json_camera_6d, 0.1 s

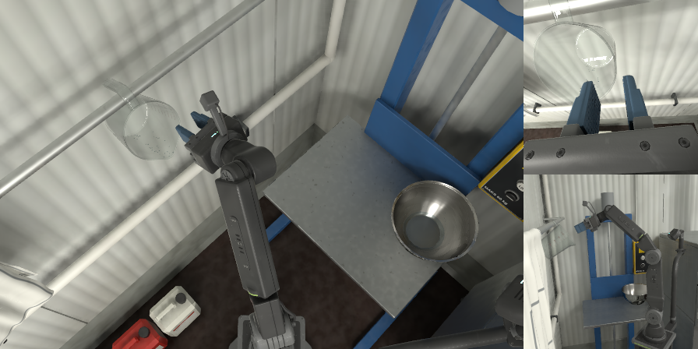R -134 -90 918, -68 -41 61, 67 -68 29, 29. Camera 2316, -1 -41 -91
{"arm": {"position": [-0.134, -0.090, 0.918], "rotation": [-0.293, -0.607, -0.739, 0.672, -0.680, 0.292], "gripper": 0.029}}

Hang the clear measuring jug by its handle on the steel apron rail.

{"arm": {"position": [-0.108, -0.067, 0.906], "rotation": [-0.268, -0.588, -0.763, 0.672, -0.681, 0.289], "gripper": 0.029}}
